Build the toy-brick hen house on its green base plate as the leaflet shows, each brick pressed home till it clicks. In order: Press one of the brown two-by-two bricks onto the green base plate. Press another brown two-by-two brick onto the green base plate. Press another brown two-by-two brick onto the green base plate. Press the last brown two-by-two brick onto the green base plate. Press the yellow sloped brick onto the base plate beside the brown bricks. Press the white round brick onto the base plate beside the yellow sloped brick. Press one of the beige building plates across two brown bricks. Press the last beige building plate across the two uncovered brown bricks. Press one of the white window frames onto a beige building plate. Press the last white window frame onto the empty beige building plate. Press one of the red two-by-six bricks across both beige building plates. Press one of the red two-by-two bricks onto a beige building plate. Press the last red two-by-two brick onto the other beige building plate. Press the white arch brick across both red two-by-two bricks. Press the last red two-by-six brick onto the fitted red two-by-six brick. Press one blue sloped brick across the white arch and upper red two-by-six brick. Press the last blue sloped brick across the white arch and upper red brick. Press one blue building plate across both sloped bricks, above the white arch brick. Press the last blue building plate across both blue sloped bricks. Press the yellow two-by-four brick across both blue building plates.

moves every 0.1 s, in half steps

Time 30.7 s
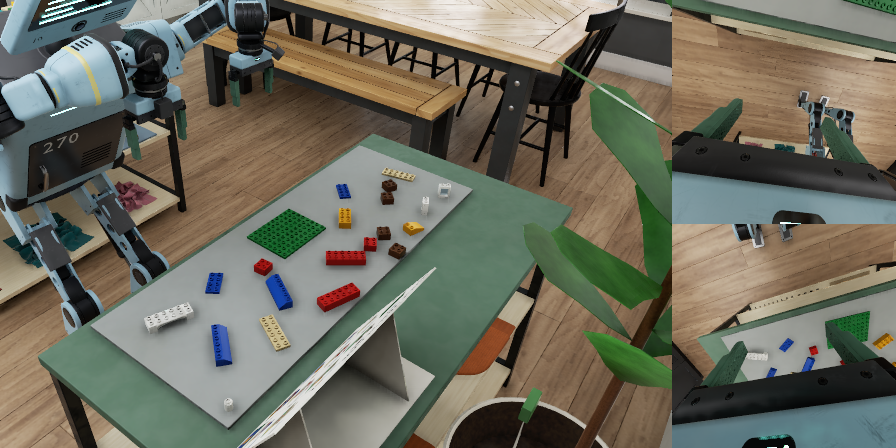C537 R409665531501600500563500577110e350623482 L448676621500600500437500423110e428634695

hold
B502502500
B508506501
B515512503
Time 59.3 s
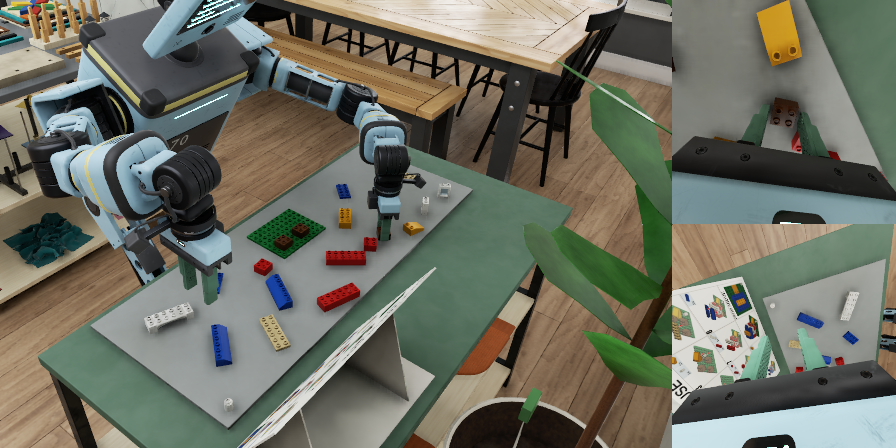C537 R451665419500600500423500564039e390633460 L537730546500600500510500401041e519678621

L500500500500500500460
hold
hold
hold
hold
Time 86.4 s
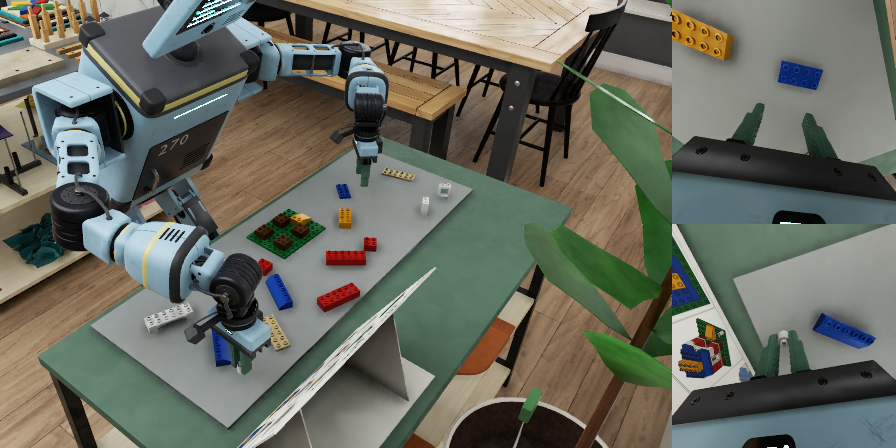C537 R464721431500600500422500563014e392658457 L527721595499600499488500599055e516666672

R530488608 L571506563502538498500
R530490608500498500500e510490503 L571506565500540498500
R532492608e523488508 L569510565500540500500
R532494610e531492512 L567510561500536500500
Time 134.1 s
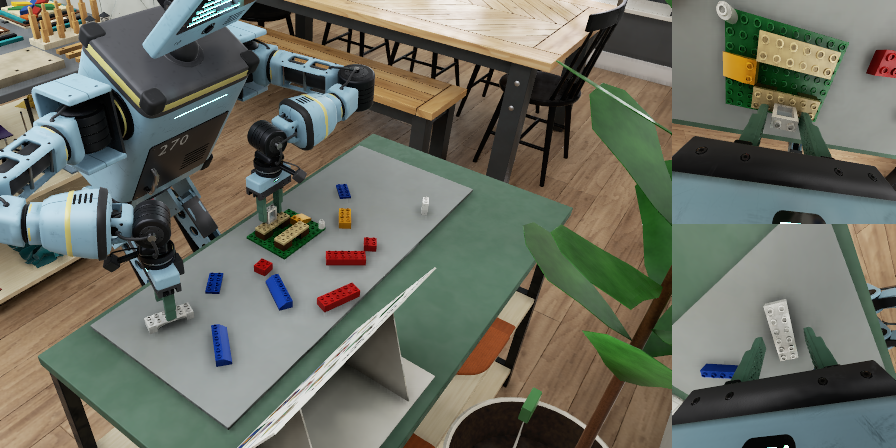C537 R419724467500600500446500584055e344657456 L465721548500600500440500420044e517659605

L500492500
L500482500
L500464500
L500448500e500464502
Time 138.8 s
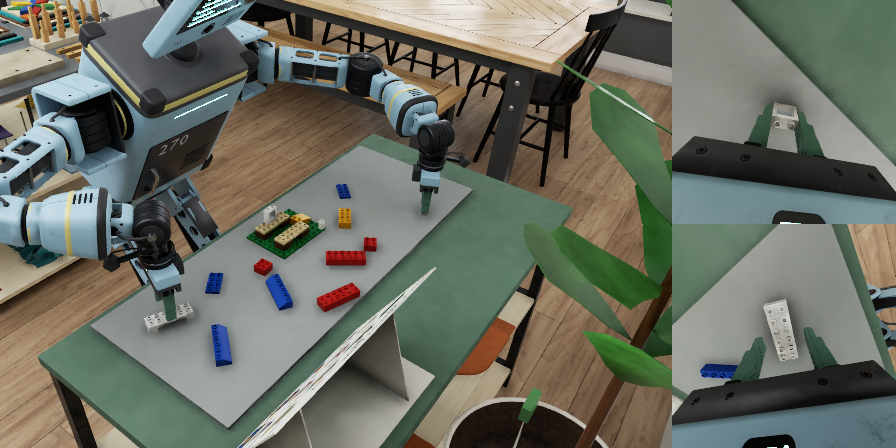C537 R419724467500600500446500584055e344657456 L567729574500600500488500401031e523663637

L500488500
L494476498
L475464490500504500500
L452458478500508500500
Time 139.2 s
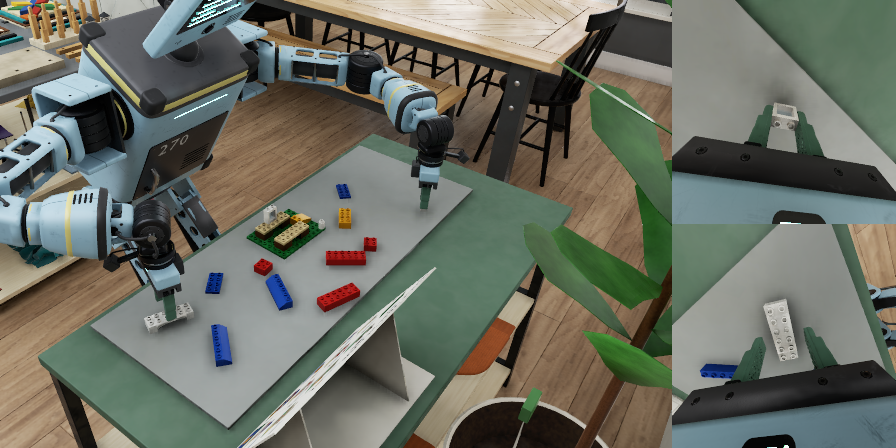C537 R419724467500600500446500584055e344657456 L565724574500600500487500401031e524661638

L425460468500514500500
L409470461500516502500e500480502
L400478455500518502500
L396484454500518502500
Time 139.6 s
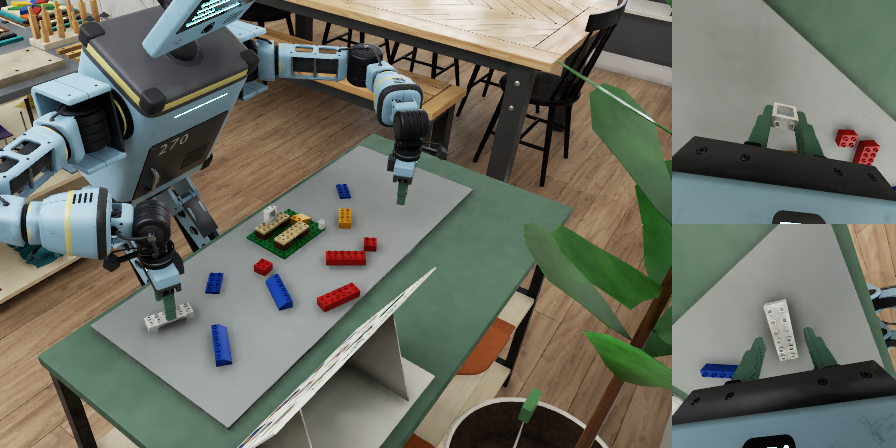C537 R419724467500600500446500584055e344657456 L547717565500600500475500403031e524657639

L396490454500518500500
L398490454500518500500e499492466
L396494456500518502500e497492462
L396496456500518502500e497496456
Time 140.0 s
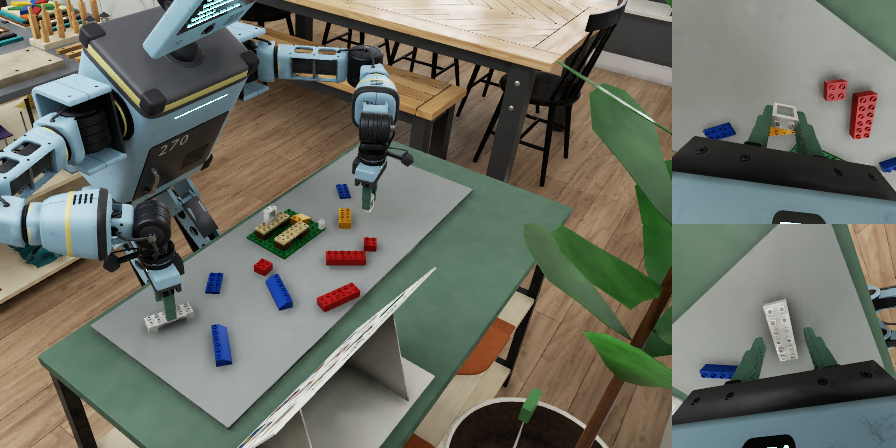C537 R419724467500600500446500584055e344657456 L525715556500600500463501407031e523656632

Re500496500 L396496454500518502500e494498448
L396502456500518502500e492502442
L398496452498518500500e487496439
L398504456500518500500
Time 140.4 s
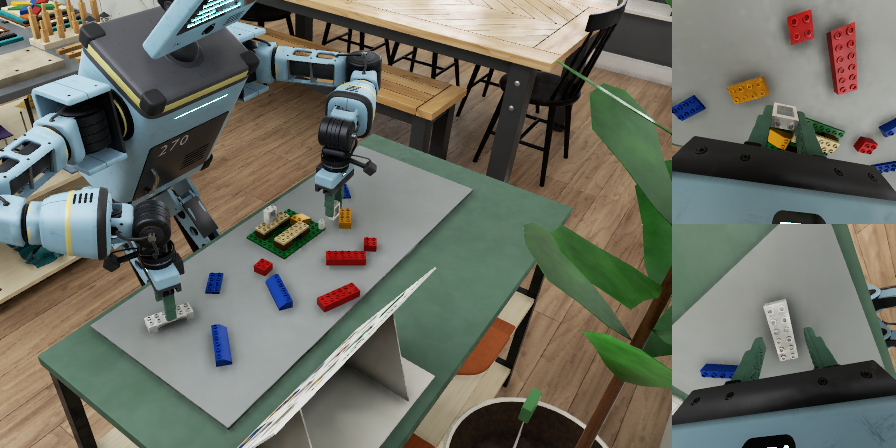C537 R419724467500600500446500584055e344657456 L502715546500600500450500413031e522655620

L407502459500518500500
L417506464500516500500
L438508473500510500500
L456510481500506502500
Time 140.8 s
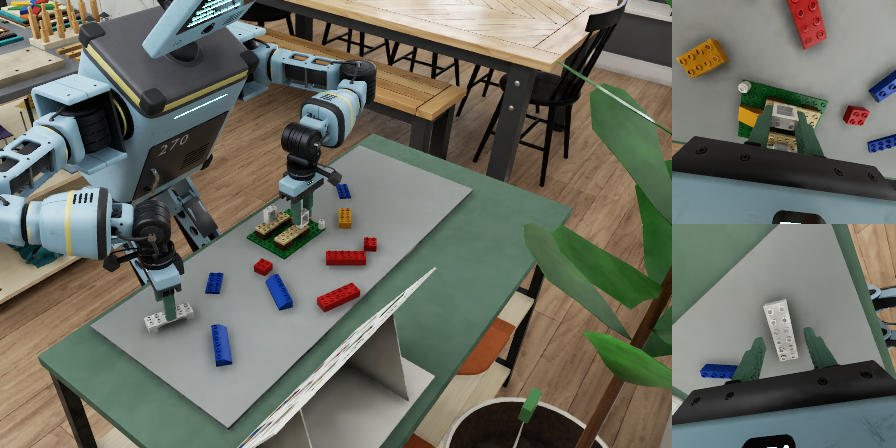C537 R419724467500600500446500584055e344656456 L485716538501600501441501419031e517656607

L477510490498504502500
L490510495
L496506498500502500500
hold
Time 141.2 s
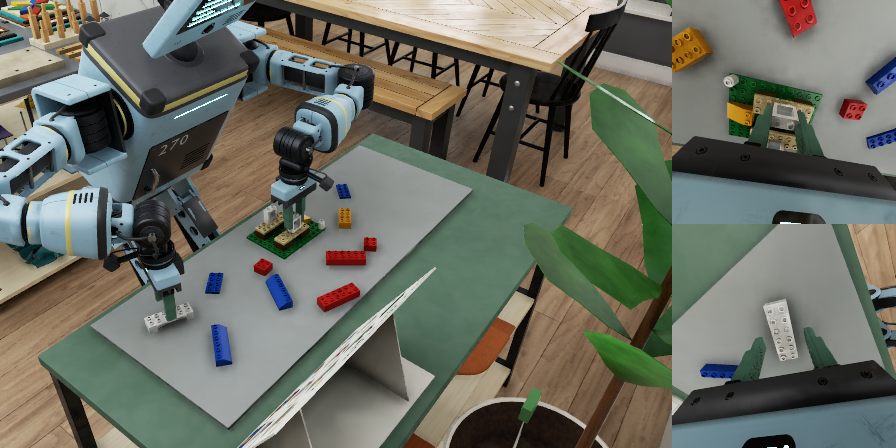C537 R419724467500600500446500584055e344656456 L481718536500600500439500420031e516658604

hold
hold
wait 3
L500504500
L502510500
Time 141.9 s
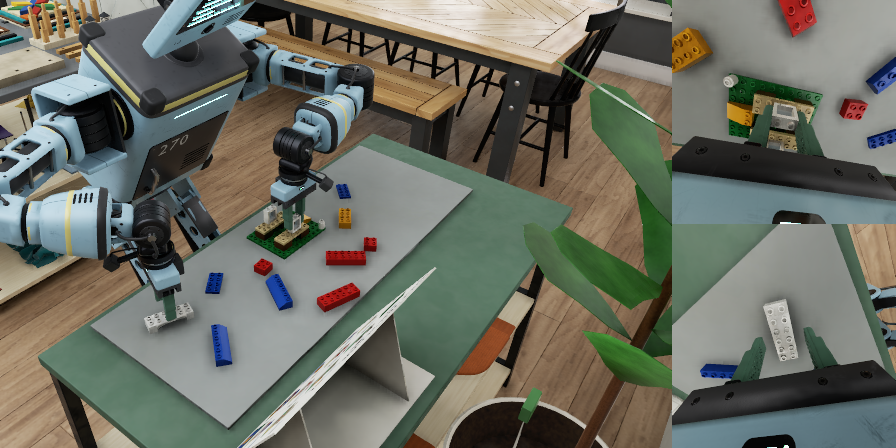C537 R419724467500600500446500584055e344656456 L481719536500600500439500421031e516658604

L500510500
L500508500e500498500
L500510500e500498500
L500514500
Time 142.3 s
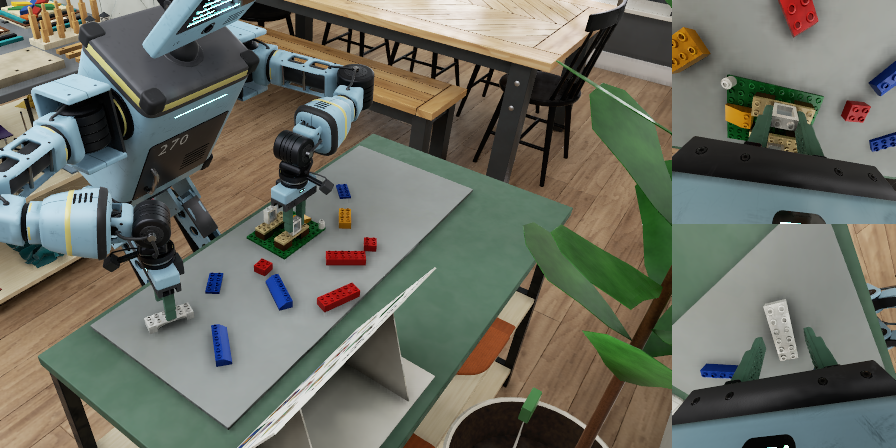C537 R419724467500600500446500584055e344656456 L481720536500600500439500421031e516658604

L500520500
L500526500
L500528500
hold
L500520500
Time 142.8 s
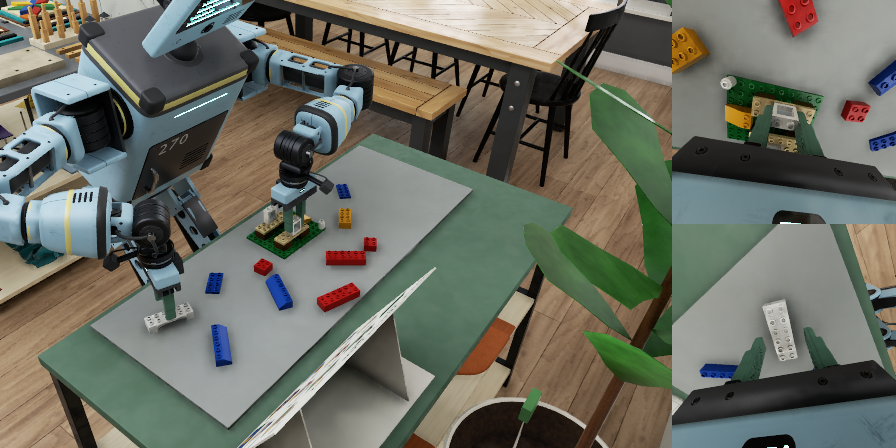C537 R419724467500600500446500584055e344656456 L481720536500600500439500421031e516659604

L500512500
L500510500
hold
hold
L498504500
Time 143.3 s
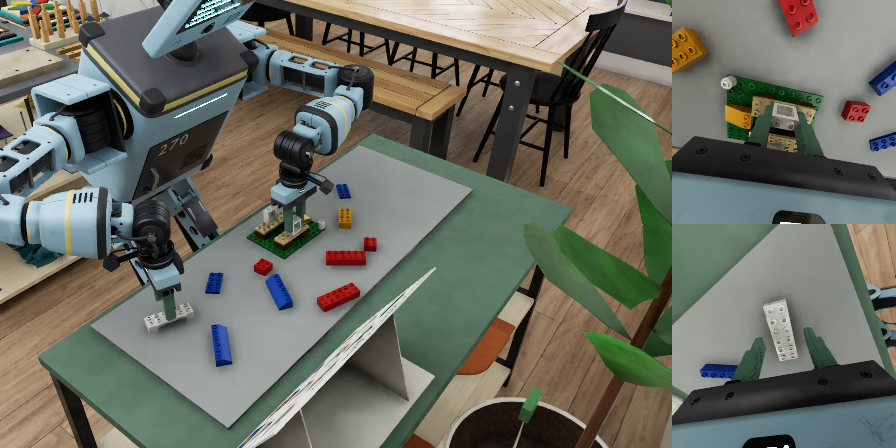C537 R419724467500600500446500584055e344656456 L481720536500600500439500421031e516659604

L498498500
L498496500
hold
L500500502
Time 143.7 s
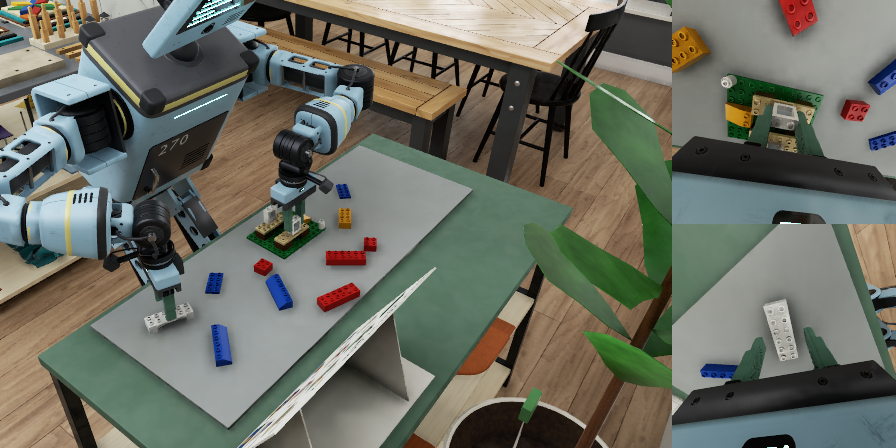C537 R419724467500600500446500584055e344656456 L481720536500600500439500421031e516658604

L500504500
L500510500
L500514500
L500518500
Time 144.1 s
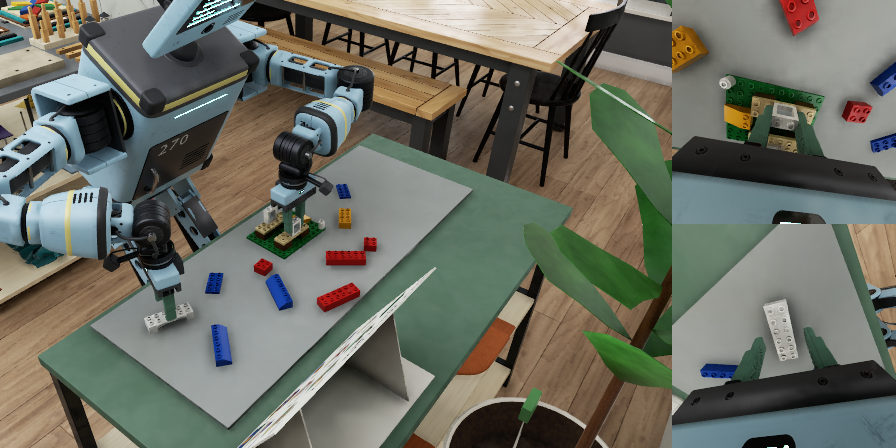C537 R419724467500600500446500584055e344656456 L481721536500600500439500421031e516659604

L500520500
L500520500
hold
L500512500
L500504500
